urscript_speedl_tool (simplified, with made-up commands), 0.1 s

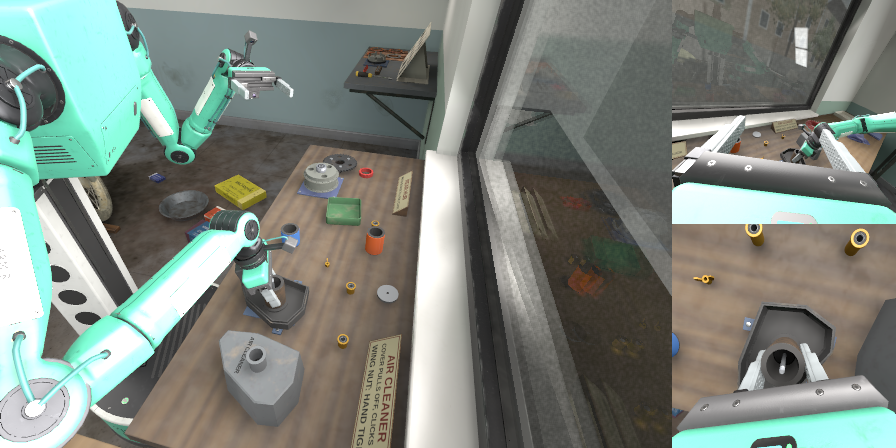R -128 632 503, 27 96 4, 15 0 -99, 47. L -162 297 857, 57 7 -82, -81 -14 -57, 110. Camera 1414, 2 64 77, 100 -2 0

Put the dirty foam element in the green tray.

right: speedl(in_tool([0.018, -0.001, -0.058, 0.00, 0.00, 0.00]), a=5)
right: rq_move(158)
left: speedl(in_tool([0.000, 0.000, 0.000, 0.00, 0.00, 0.00]), a=5)
left: rq_move(0)
